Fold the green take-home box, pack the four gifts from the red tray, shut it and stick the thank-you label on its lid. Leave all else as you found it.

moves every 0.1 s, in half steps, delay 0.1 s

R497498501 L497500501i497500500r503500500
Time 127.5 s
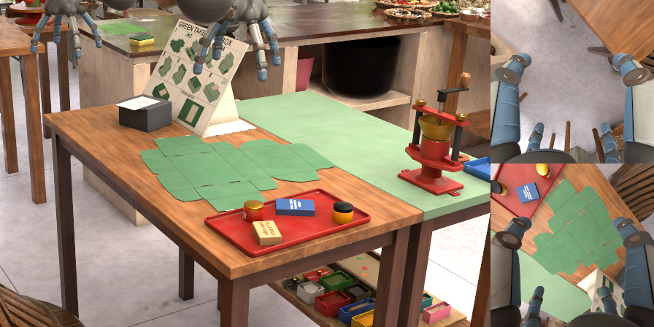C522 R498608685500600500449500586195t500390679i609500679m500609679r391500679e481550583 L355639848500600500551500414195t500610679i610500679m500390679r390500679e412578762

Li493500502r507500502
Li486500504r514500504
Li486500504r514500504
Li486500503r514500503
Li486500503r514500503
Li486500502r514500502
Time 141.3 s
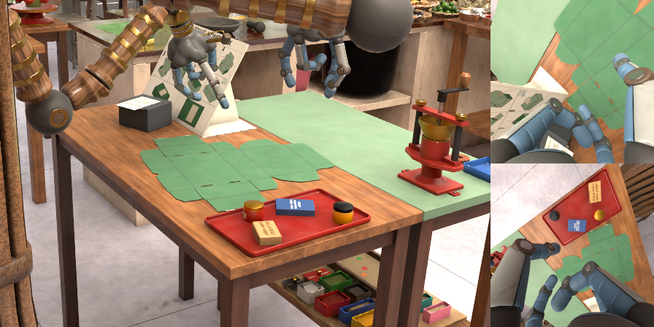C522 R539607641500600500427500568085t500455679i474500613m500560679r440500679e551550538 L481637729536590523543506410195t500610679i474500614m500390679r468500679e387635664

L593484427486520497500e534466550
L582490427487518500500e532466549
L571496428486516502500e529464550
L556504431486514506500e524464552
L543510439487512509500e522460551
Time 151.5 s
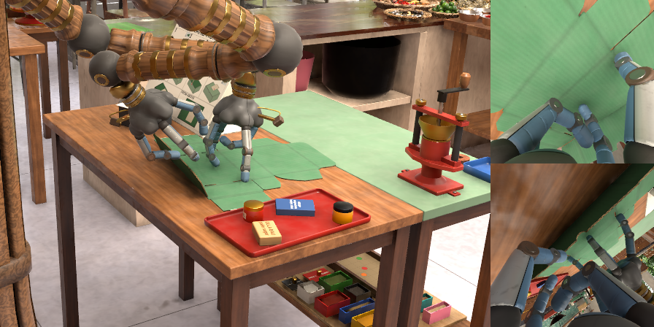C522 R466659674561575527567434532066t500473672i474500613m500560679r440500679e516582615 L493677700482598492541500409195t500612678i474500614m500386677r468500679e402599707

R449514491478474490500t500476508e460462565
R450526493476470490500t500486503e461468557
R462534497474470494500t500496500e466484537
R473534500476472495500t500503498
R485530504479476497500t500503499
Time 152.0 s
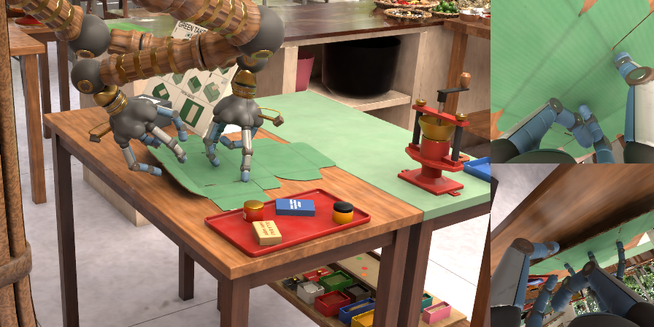C522 R455665673560576527550439561087t500452680i474500613m500560679r440500679e508576628 L493677700482598492541500409195t500613678i474500614m500386677r468500679e402599707

R491524505481480498500
R496514503489488499500t500501500
hold
hold
R498498499
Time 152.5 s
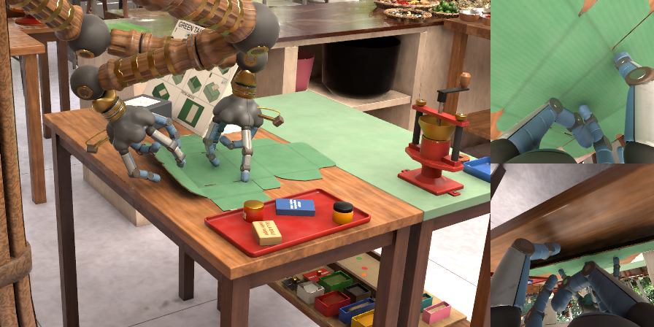C522 R453669674558577526541445573085t500455679i474500613m500560679r440500679e505575631 L493677700482598492541500409195t500613678i474500614m500386677r468500679e402599707

hold
hold
R511508505500498500500
R522516510500496500500
R527512513500496500500e516486494
R525504512
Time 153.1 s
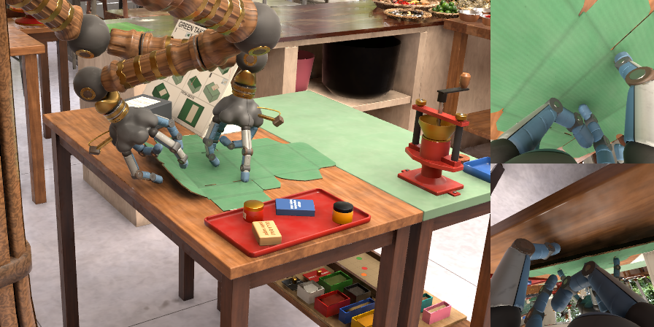C522 R455671675557577526540445573084t500456679i474500613m500560679r440500679e506575630 L493677700482598492541500409195t500613678i474500614m500386677r468500679e402599707

R528498511t500496501
R526494510t500495501
R522494506505506503500t500495501
R515490501509512504500
R518478500513518504500t500500501
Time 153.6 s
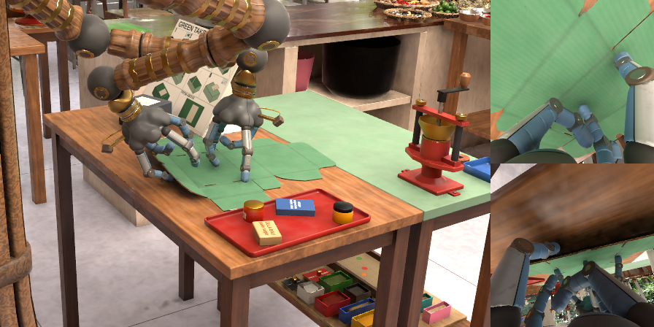C522 R462671678557578527541445572086t500453679i474500613m500560679r440500679e510572627 L493677700482598492541500409195t500613678i474500614m500386677r468500679e402599707

R522464500521524503500t500502500e522496482
R529460501526528502500t500505499e523498480
R535464501530530499500t500509497e519506478
R538474503530528497500t500513495e515512478
R540482504531526495500t500516494e511512483
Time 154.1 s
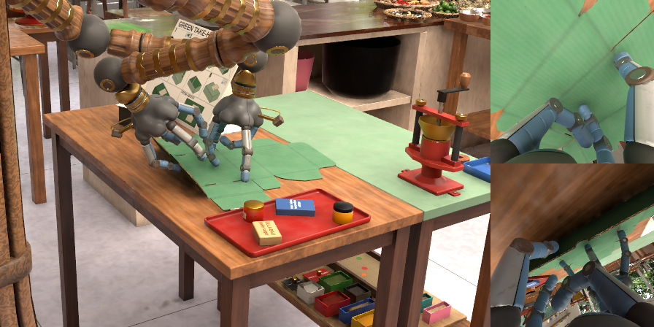C522 R469662678561574529557434549088t500451680i474500613m500560679r440500679e516573622 L493677700482598492541500409195t500613678i474500614m500386677r468500679e402599707

R537490507529520490500t500517494
R530496508523514485500t500516495
R516498503515508487500t500510498
R502500501503500495500t500499502
R480502495487490505500t500486506
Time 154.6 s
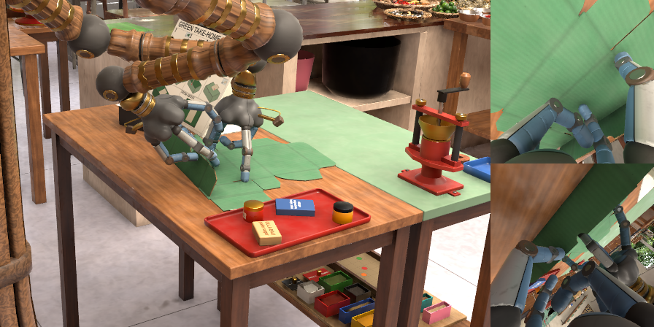C522 R477659679571562533558422523072t500468675i474500613m500560679r440500679e516577620 L493677700482598492541500409195t500613678i474500614m500386677r468500679e402599707

R464508491473482509500t500476507e500484509
R457526492465476512500t500476506e494486513
R458538495463474511500t500480502e495490511
R472528498477482507500t500498499
R487510498492492503500t500510497
